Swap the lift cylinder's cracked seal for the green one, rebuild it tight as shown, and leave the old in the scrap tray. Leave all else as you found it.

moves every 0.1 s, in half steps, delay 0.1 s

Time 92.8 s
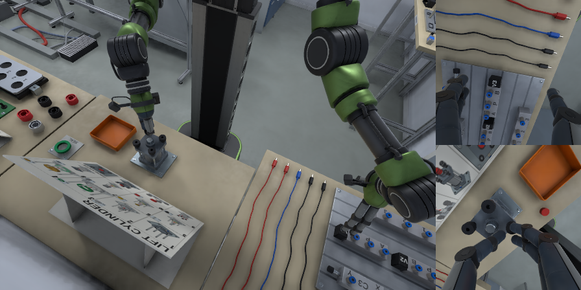C555 R461646364500600501456499590007t500487646i512511646m488512647e450591465 L609646308500600500535500594126t500575645i512426647m488426647e574570371

R500514504498356498500
R500512500498350496500
R500510498500348496500i500502503
R500510498500348498500i500503504
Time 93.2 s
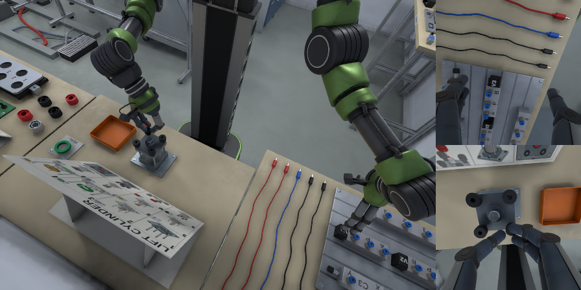C555 R461647365498600500406498533007t500487646i512510644m488512647e449590456 L609646309500600500535500594126t500575645i512426647m488426647e574570371

R500502496500392496500m500498500
R502486492500484496500i500506506
R504478492500574498500i500508506
R504480494500626500500i500509505m500494498
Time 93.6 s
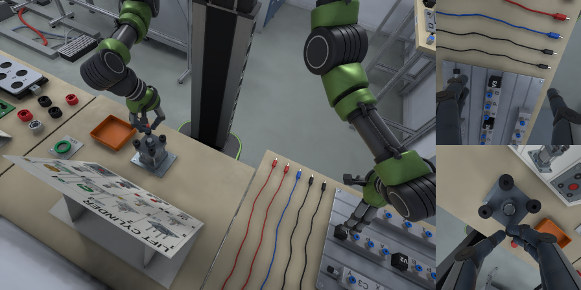C555 R460646365499600500404499472007t500487646i512507645m488515648e449589446 L609646308500600500535500594126t500575645i512426647m488426647e573570371

R502486502500644498500i500503500
R500492504498650498500i500499498m500498499
R496498504498648498500i500497497m500501500
R498504502496642500500
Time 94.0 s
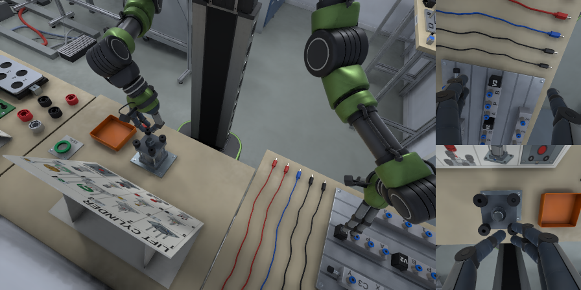C555 R461644364499600501412498547008t500487646i512513648m488510646e449590458 L609646308500600500535500594126t500575645i512426647m488426647e574571371

R498510498496616500500
R500516496496538500500
R502522500496456500500
R500518504498394500500
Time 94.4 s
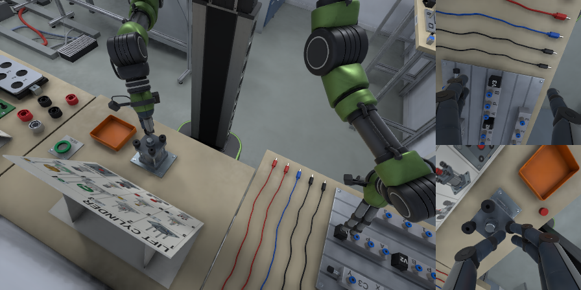C555 R461646364500600501460499592007t500487646i512511646m488511646e450591466 L609646308500600500535500594126t500575645i512426647m488426647e574570371

R500514504498364498500
R500512502500352498500i500501502
R502512500500348496500i500502503
R500512500500348496500i500503504
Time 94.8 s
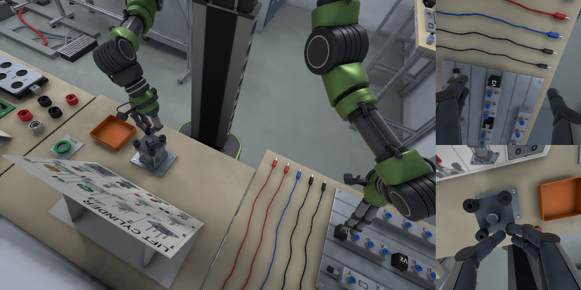C555 R461647365498600500411498545006t500487646i512510644m488511646e449590458 L609646309500600500535500594126t500575645i512426647m488426647e573570371

R500510498500350496500
R500496496502388496500i500505505
R504478496502436496500
R504474496i500509505
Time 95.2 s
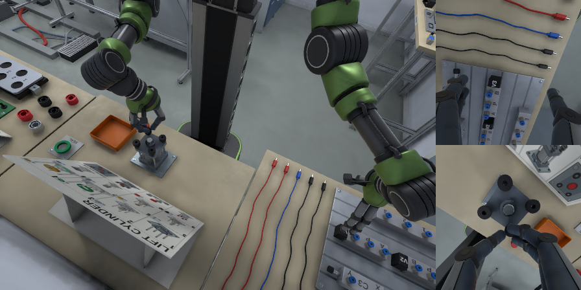C555 R460646365499600499407499464006t500487646i512507644m488513647e449589445 L609646309500600500535500594126t500575645i512426647m488426647e573570371

Ri500507503m500496499
Ri500500499m500498500
R498496508500498500500i500497498
R498498506i500497498
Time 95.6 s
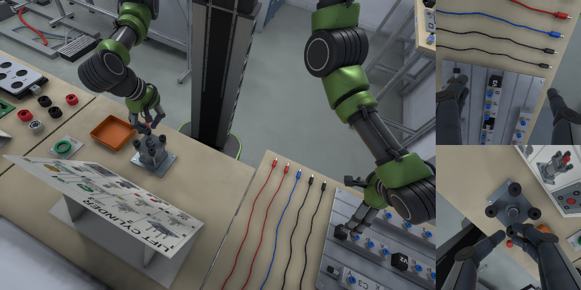C555 R461643364500600500411500454009t500487646i512515649m488511647e449588443 L609646308500600500535500594126t500575645i512426647m488426647e574571371

hold
R500500502500502500500t500494500i500505499m500506500
R500500502500508500500t500490500i500510500m500510500
R498500502500518502500i500509500
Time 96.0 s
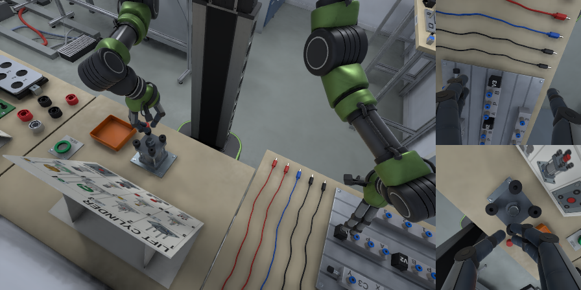C555 R461643364500600500411500454009t500486646i512513647m488512647e449588443 L609646308500600500535500594126t500575645i512426647m488426647e574570371

R496498504498530502500
R496498504498538504500
R496500504498544504500
R494502504498544504500
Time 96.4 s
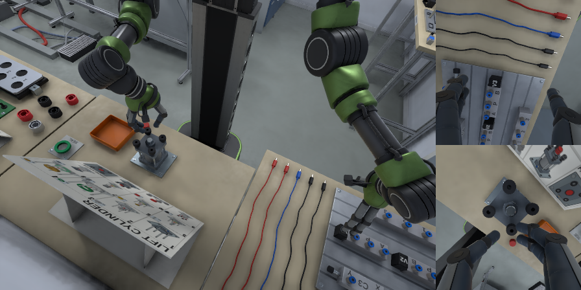C555 R461643364499600500405499468027t500477646i512521647m488521647e449589446 L609646308500600500535500594126t500575645i512426647m488426647e573570371

R494502504500546504500
R494502502498546504500
R496504502498544504500
R498512504498536504500
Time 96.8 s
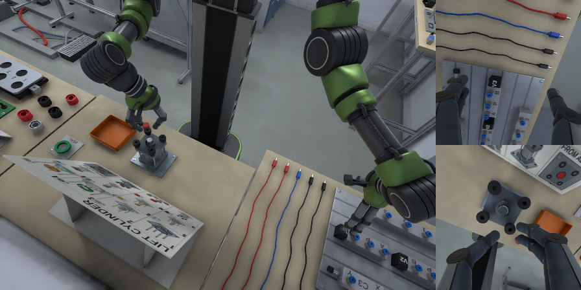C555 R460644365496600500400496494027t500477646i512521647m488521647e449590450 L609646308500600500535500594126t500575645i512426647m488426647e574570371

R498526504498524504500
R498536504
R498528504
R500514502500500500500
